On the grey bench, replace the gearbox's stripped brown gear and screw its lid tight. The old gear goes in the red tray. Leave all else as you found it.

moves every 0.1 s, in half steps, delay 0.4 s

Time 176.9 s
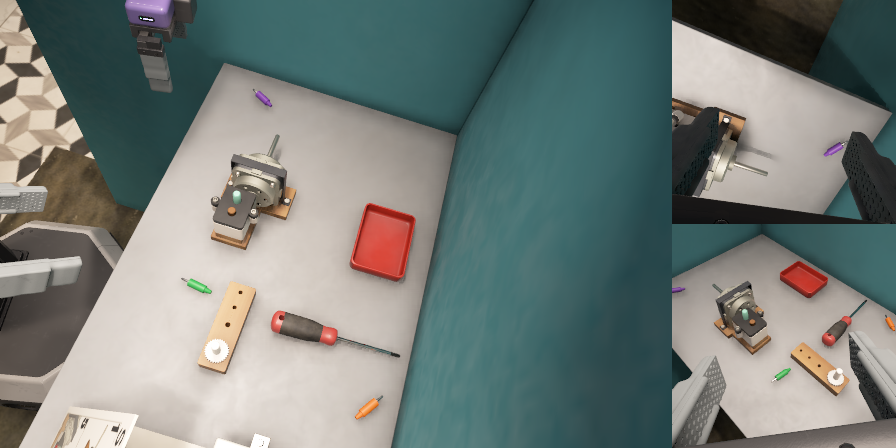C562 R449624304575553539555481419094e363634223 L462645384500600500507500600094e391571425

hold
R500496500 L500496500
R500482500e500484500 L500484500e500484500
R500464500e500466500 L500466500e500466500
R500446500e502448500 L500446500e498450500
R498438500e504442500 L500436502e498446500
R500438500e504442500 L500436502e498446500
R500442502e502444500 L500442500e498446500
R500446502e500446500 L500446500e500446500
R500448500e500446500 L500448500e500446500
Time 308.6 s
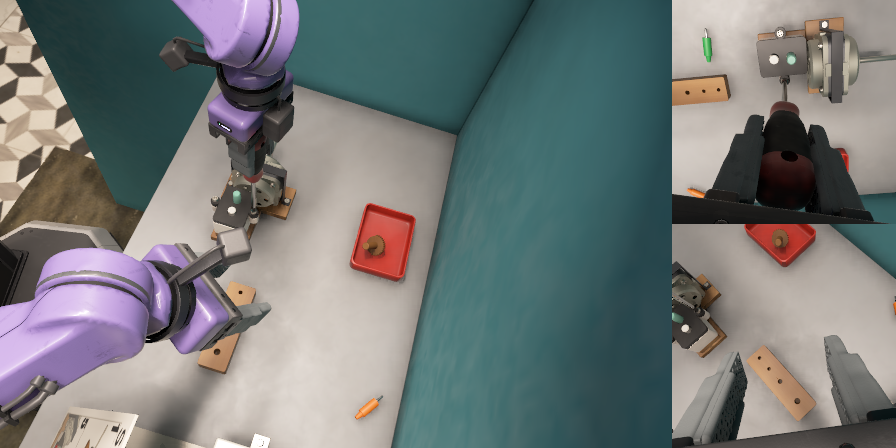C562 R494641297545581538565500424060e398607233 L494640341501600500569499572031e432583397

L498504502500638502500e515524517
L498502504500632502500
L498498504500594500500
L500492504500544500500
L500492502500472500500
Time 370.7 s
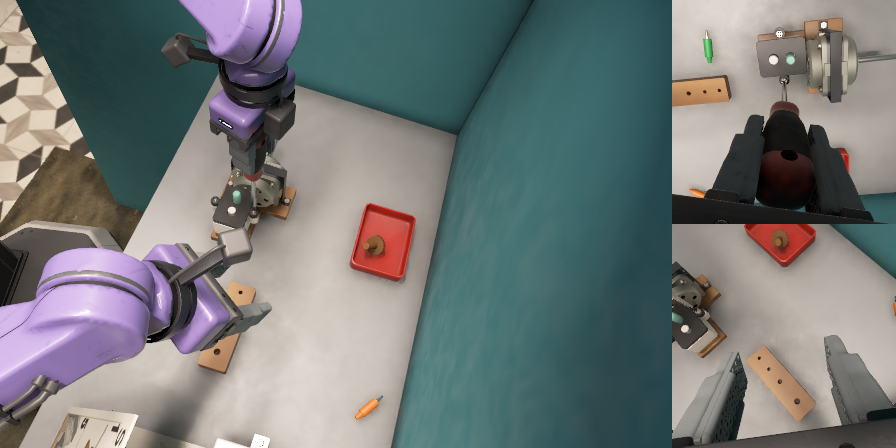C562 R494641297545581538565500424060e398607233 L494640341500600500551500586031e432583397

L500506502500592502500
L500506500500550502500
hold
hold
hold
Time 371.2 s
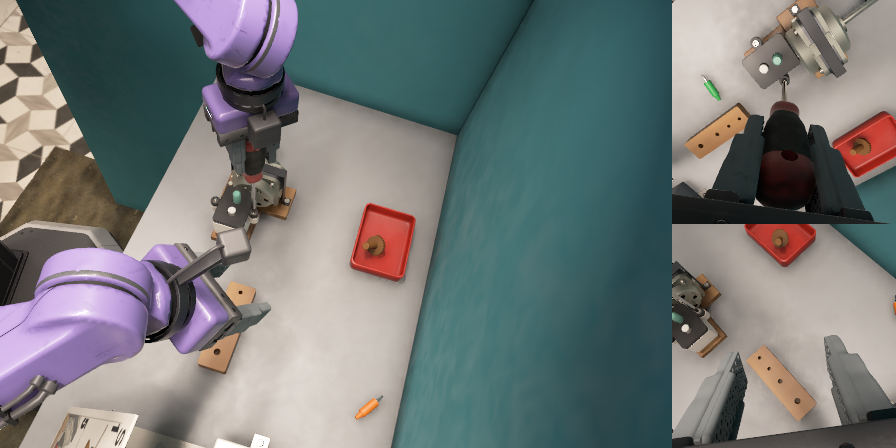C562 R494641297545581538564500424060e398607233 L494641341500600500595500532031e434586400

L500496502500494500500
L498488502500486500500
L490482504500472500500
L480478505500460500500
L462482507500454500500
L450486510500450500500
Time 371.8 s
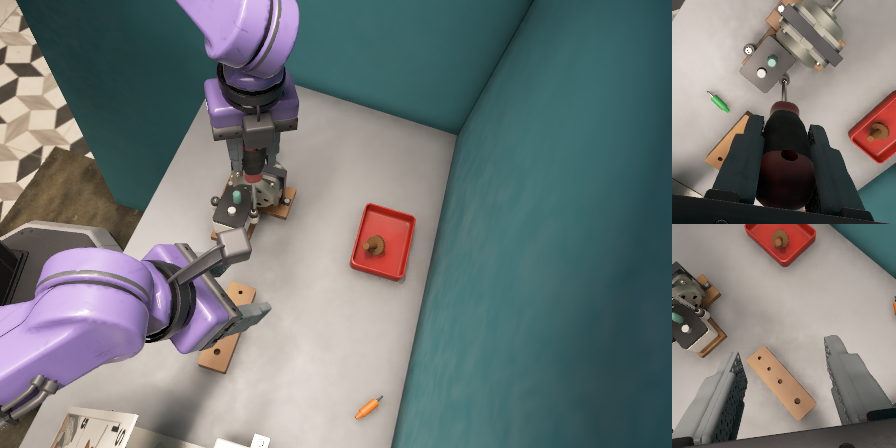C562 R494641297545581538565500424060e398607233 L494641341500600500596500527031e434586400

L443496516500450502500e480450543
L443504520500450502500
L451510518500450502500
L462510513500450502500
L478506507500446500500
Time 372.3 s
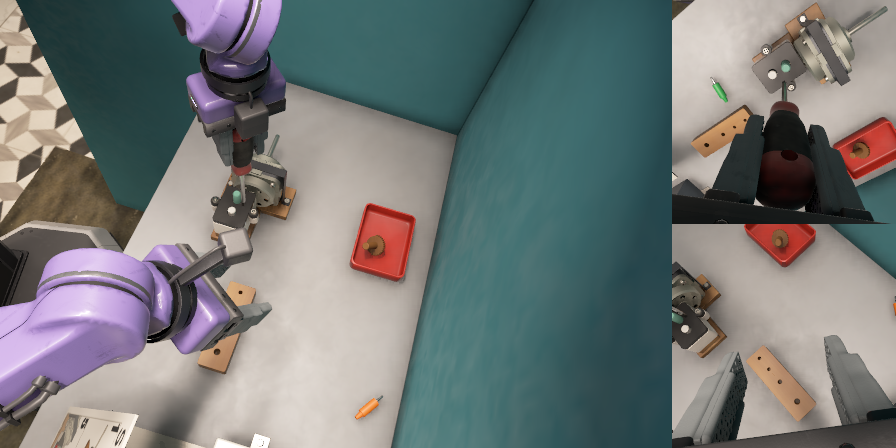C562 R494641297545581538565500424060e398607233 L488637342501600500583499555031e430577405

L490504502500444500500
L498510502500458500500
L500518502500486500500
L500516502500538500500e514516511
L498508500500588500500e525526523
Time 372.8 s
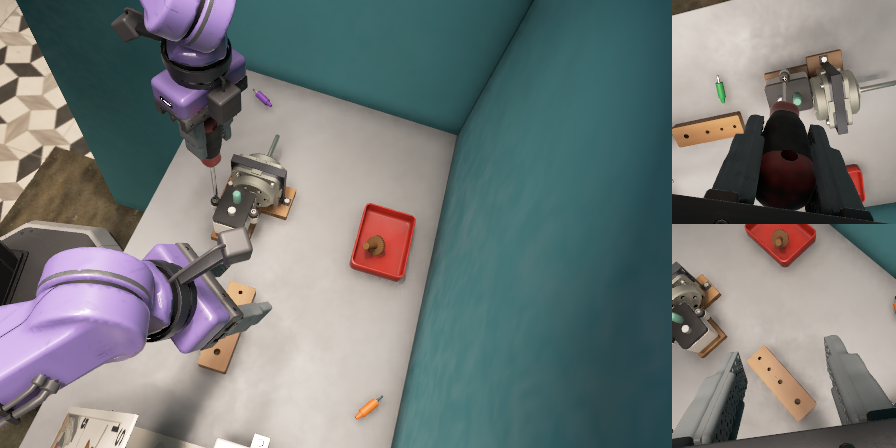C562 R494641297545581538565500424060e398607233 L479639345500600500557500582031e426570408

L498504500500620502500e531534529
L498504500500628502500
L500504500500594502500
L500504500500554502500
hold
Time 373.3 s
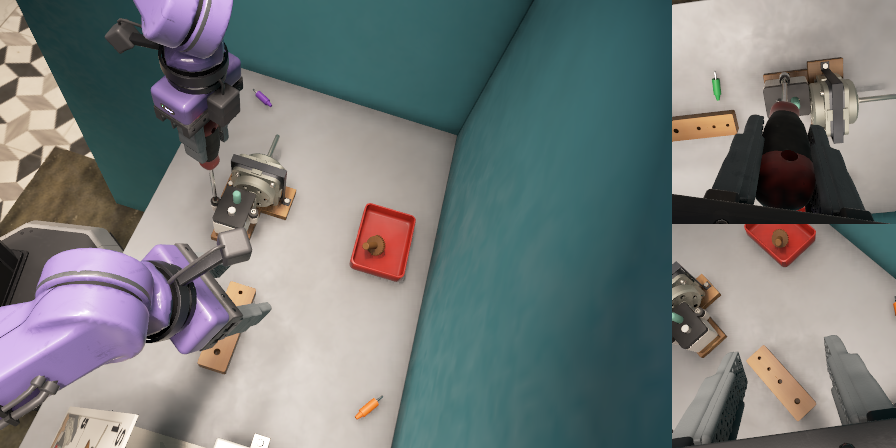C562 R494641297545581538565500424060e398607233 L479641345501600500569499573031e428573411

hold
hold
L498496500500496500500
L500488500500486500500
L508480498500472500500
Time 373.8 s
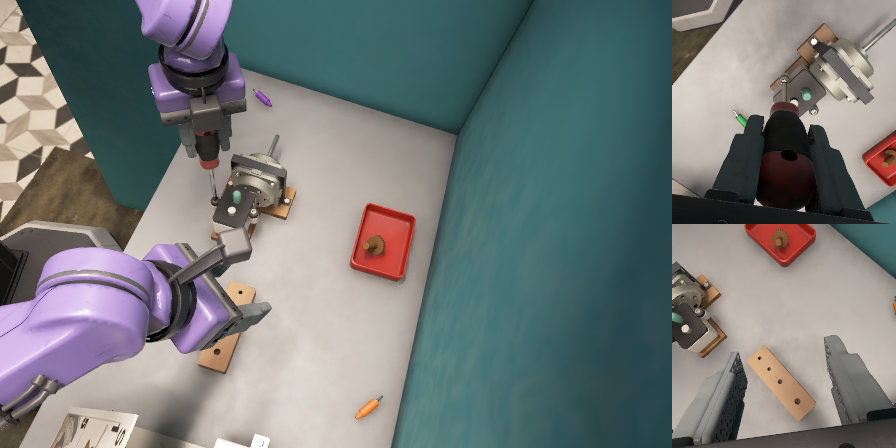C562 R494641297545581538565500424060e398607233 L479641345500600500595500532031e431576413

L518474495500460500500
L534482489500454500500
L547488482500452500500
L559500482500450500500e514538445
L562506486500450500500
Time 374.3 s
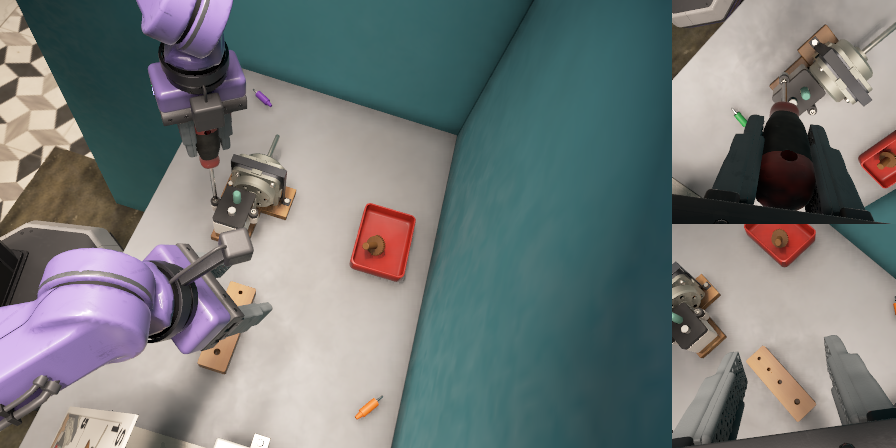C562 R494641297545581537565500424060e398607233 L480639345500600500591500541031e430574411

L554510490500450498500
L538510493500448498500
L522508497500432498500
L510504500500412498500
L504500502500398498500
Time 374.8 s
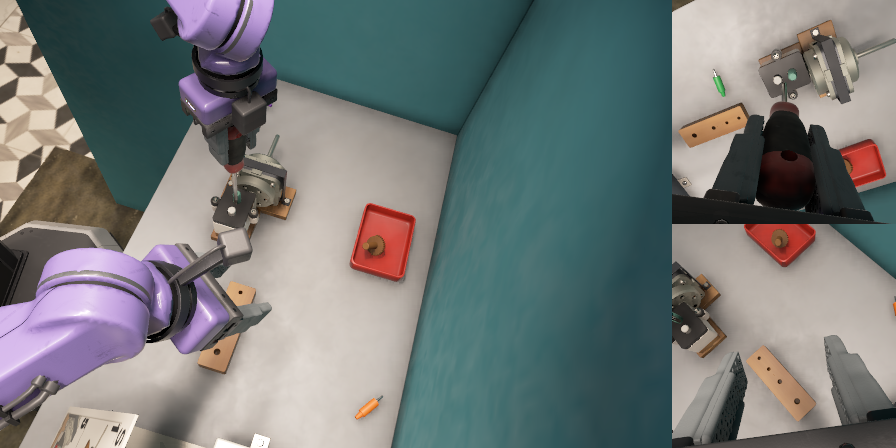C562 R494641297545581537564500424060e398607233 L491638342499600500571501571031e432581400

L500498502500394500500
L500498502500394500500
L500500502500398500500e494496490
L500508502500428500500
L500516500500470500500
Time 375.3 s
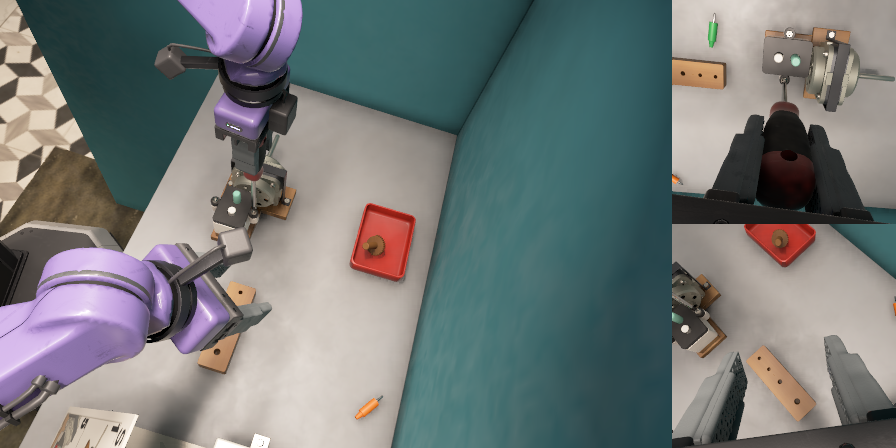C562 R494641297545581537565500424060e398607233 L495639341500600500520500598031e430582395

L500516500500534500500
L498510500500586500500
L498506498500622500500
L498506498500634500500
L500506498500638502500
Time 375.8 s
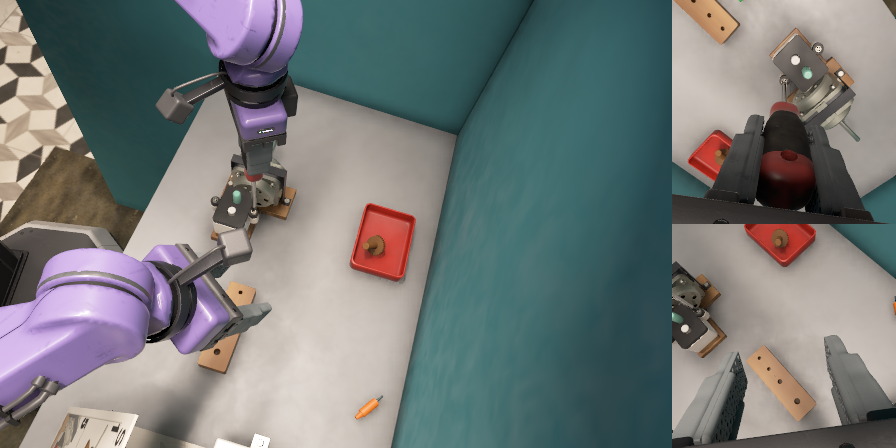C562 R494641297545581538565500424060e398607233 L495641341500600500468500595031e430582394

L500506500500640502500e519520519
L498504500500642502500
L498506500500634502500
L498504500500598502500
hold
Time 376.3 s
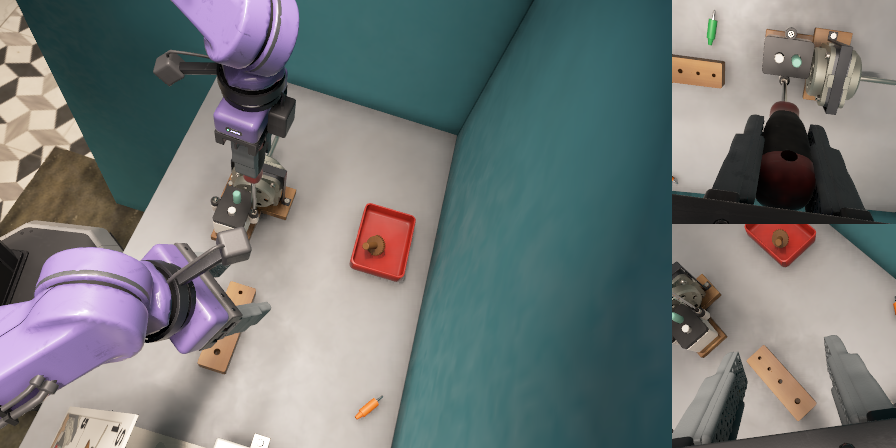C562 R494641297545581538565500424060e398607233 L494641341500600500551500586031e432584397

hold
hold
hold
R504496508504508506496 L498498500500498500500
R510492514506516512500 L498488500500492500500
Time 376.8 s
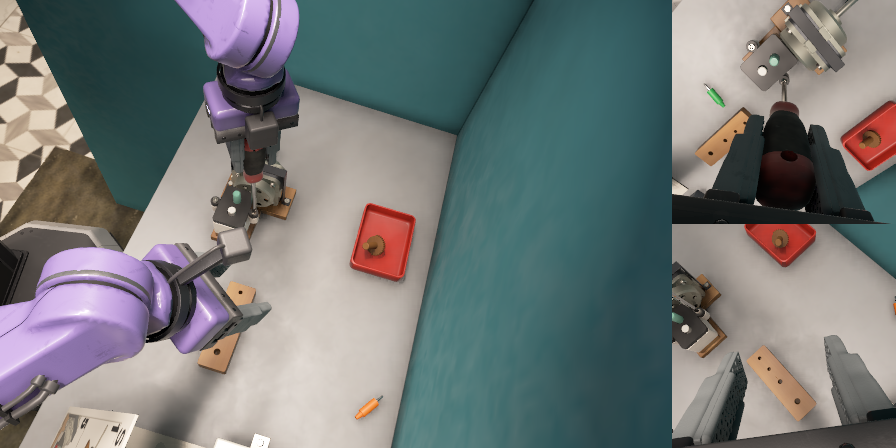C562 R494641297545581538565500424060e398607233 L494641341500600500594500533031e434586399

R517486523511524520500 L500466500500490500500
R521480527513530524500 L502444500498492498500
R521476531515534525500 L508440498496492488500
R521476531515536527500 L518452493491490476500e489466522
R523478533515536527500 L528472489487486466500e487460536
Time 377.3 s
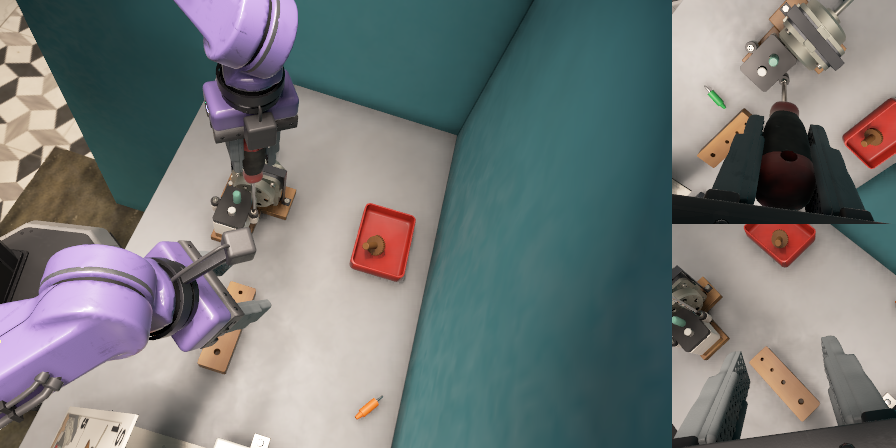C562 R495640298544582537560504420056e401606235 L494641341500600500594500535031e433585399

R525480533515536527500 L532486487485486461500e485458541
R525480535515536527500 L532494487484486459500e481460537
R523478533515536525500 L532496487484486459500
R521476533515538525500 L532494487485484459500
R521476533515536525500 L532494487485484459500
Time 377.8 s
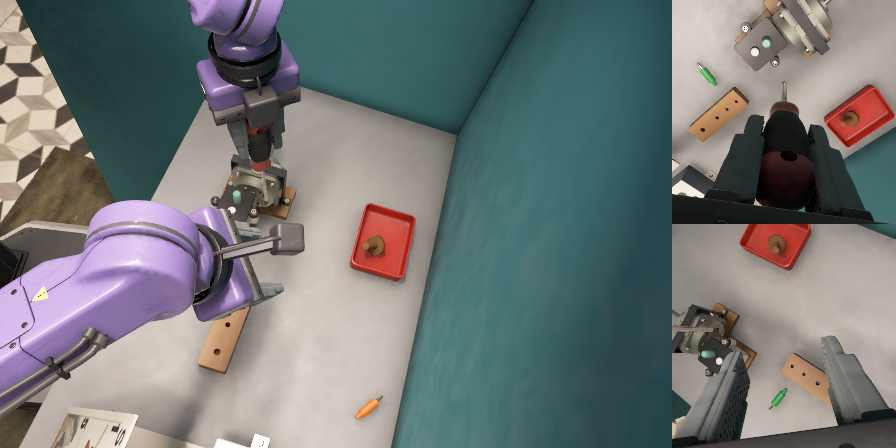C562 R500636304536586536536523410056e410602243 L497631339514599495590489542031e431578403

R523478533515536527500 L530494487485484459500
R523478533515536527500 L530494487485486459500
R523478533515536527500 L530494489485486459500
R523478533515536527500 L528492489485486461500
R523478533515536525500 L524492491487488466500
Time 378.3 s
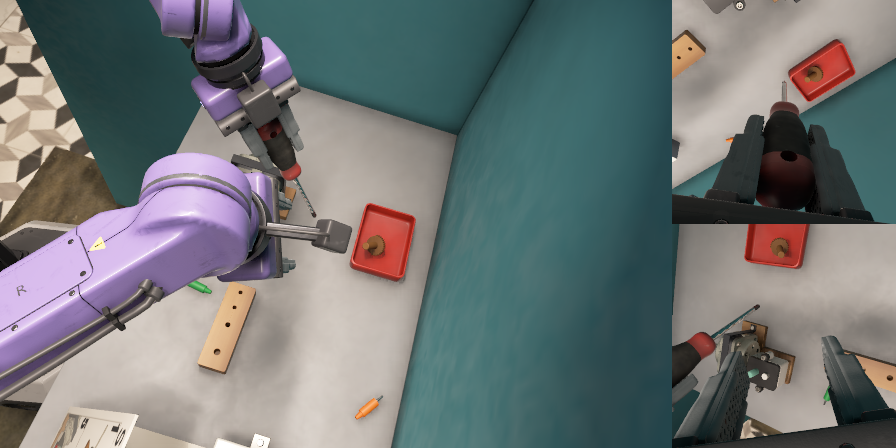C562 R505631311530588537508537407056e416599250 L504630337541591489580471553031e427572407

R523476535515536525500 L518494493489490474500
R523476535515536525500 L510496498493494484500
R523480535515536527500 Le494496490
R523494539513532524500
R524512543511528520500
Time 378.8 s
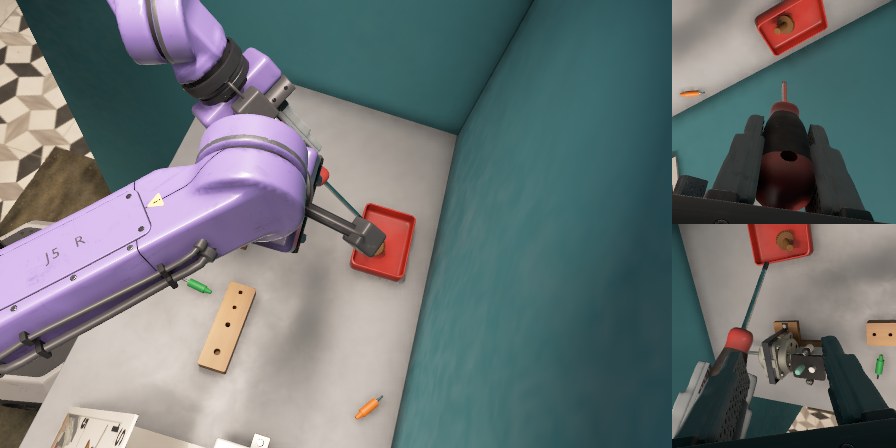C562 R510626319521589541472546416056e424596264 L510628334568572485561456565031e419565402

R521534541506518512500
R515548535 L500500500
R511552530
R507550526
R505532518500500500500
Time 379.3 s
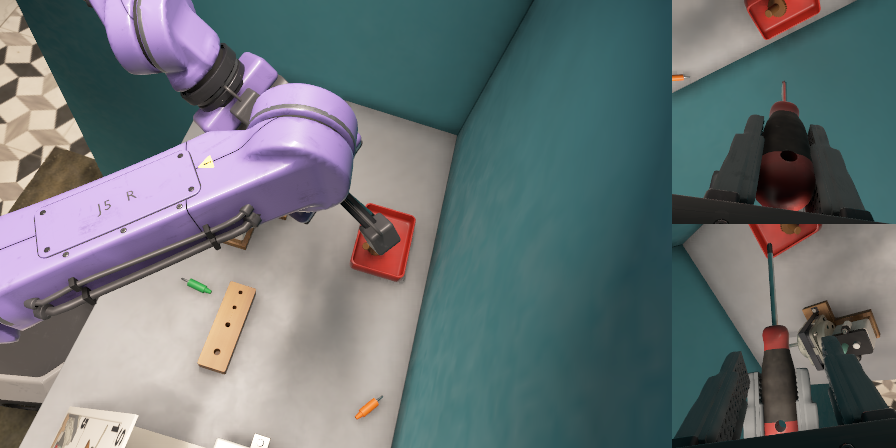C562 R515625327516588546445546430056e430597277 L511628334571568485558455568031e418564401

R502518510
hold
R500500502500500500460
R500498500500500500460
R500498500500500500460
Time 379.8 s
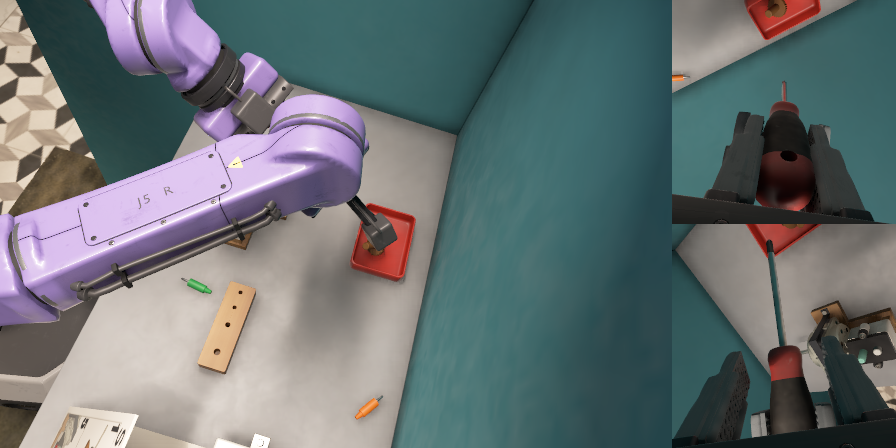C562 R518634332515588546443546432056e431601280 L511628334571568485558455568031e418564401

R500498500500500500474
hold
hold
L498500498500500500523
hold
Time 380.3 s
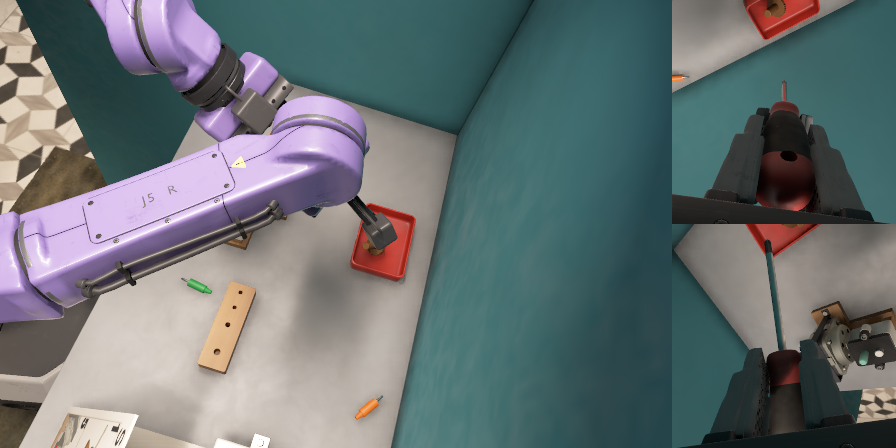C562 R518635333515588546443545432026e431601280 L511628334572568485558454568031e418564401

hold
hold
L490490504
L472474507
L450454510
L434438512
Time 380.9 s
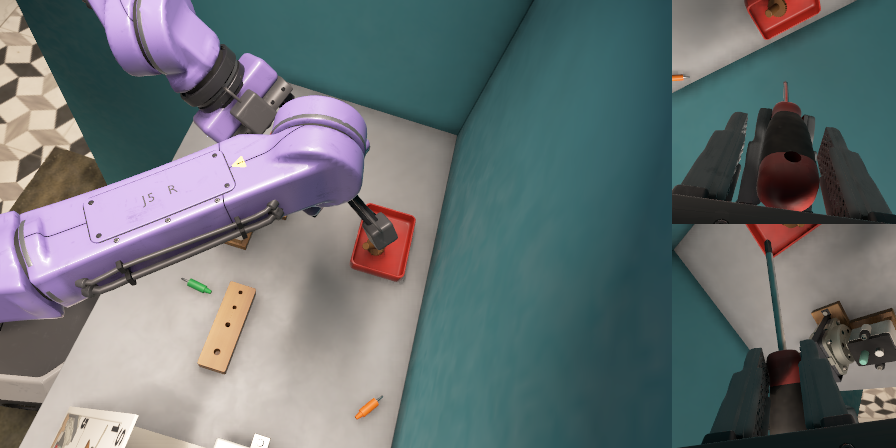C562 R518635333515588546443545432026e431601280 L511628334572568485558454568054e418564400

R498506494496500496500 L430434513e451456534
R501518482490496490500 L438440512e457464534
R507534466479494485500 L456458510e471476525
R512546452471490479500 L476478505e482488513
R514554443465490477500 Le494496504
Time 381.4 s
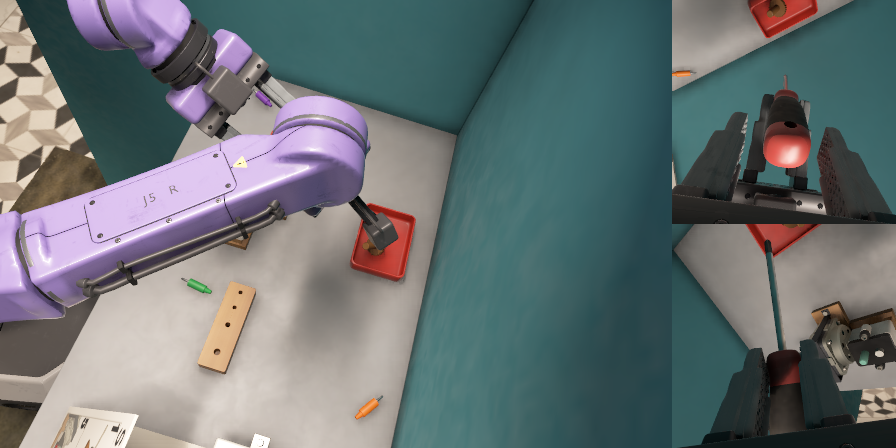C562 R518635332515588546443545432026e431601280 L502619336572568485558454568054e410557405

R516556437463488475500
R514556437461488473500
R514556437461488473500
R514556439461488473500
R514554439463490473500
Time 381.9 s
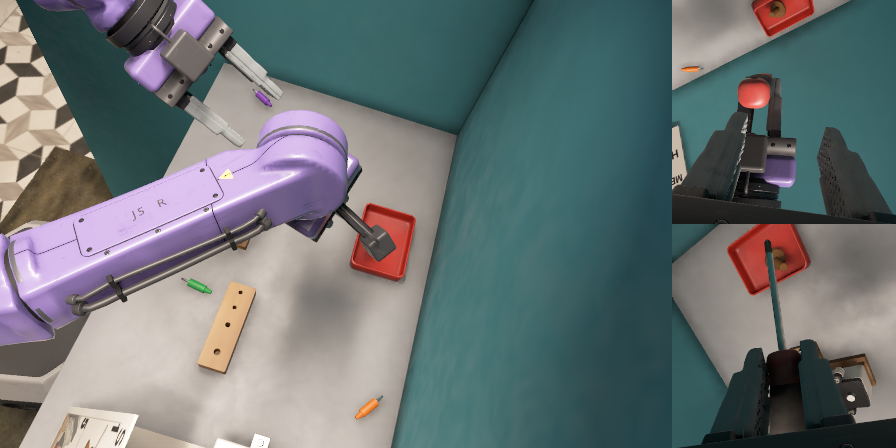C562 R520644323526592528454538420026e430601273 L496614337572568485558454568054e406554408

R514554439463488473500
R514554439463488473500
R514560439463488473500
R514572443463488473500
R512590452469490477500
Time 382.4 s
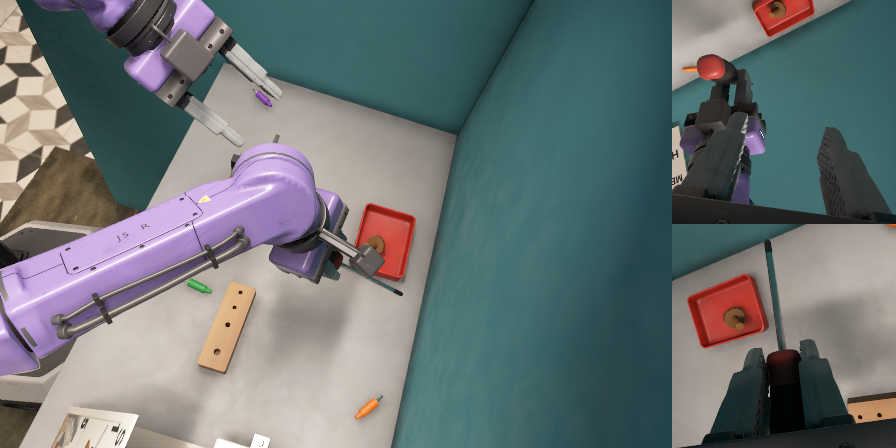C562 R523656310542590505467521408026e427603265 L496614337572568485558454568054e406554408

R509612468477494485500e504548496
R503620482e510558506
R502614494e510558512
R500590500498500498500e508550510
R498564502e506536510
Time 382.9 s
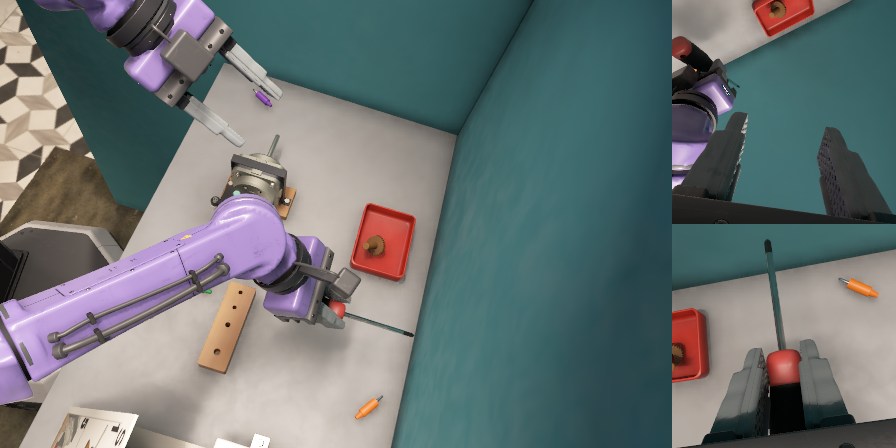C562 R526673298557581488476502403026e426608261 L496614337572568485558454568054e406554408

R498536500
hold
hold
hold
R498502500500500500529
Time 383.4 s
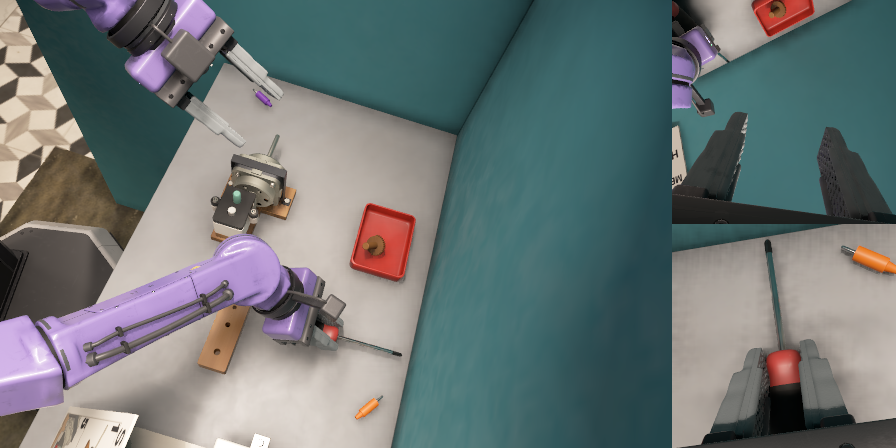C562 R526692297559580486477500403026e427617264 L496614337572568485558454568054e406554408

hold
hold
hold
R500496500
R500478500
R500456500
